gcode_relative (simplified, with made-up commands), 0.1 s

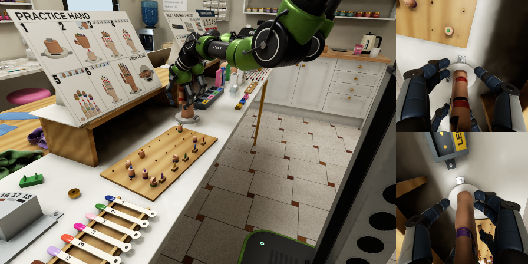R 580 -182 104, 1 1 -100, -99 12 0, 45, tips 0 -31 146, 12 31 147, -12 31 147. L 579 -56 97, 0 0 -100, 100 1 0, 45, tips 0 32 145, 12 -31 147, -12 -30 147. Base. Camera 171 727 433, 34 -82 -46, -92 -40 4

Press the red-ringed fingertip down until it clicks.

T1 G91 G1 X0.0 Y0.0 Z0.0 A0.0 B0.0 C0.0 S44.9
T2 G91 G1 X-0.1 Y0.0 Z-1.8 A0.0 B0.0 C0.0 S45.5
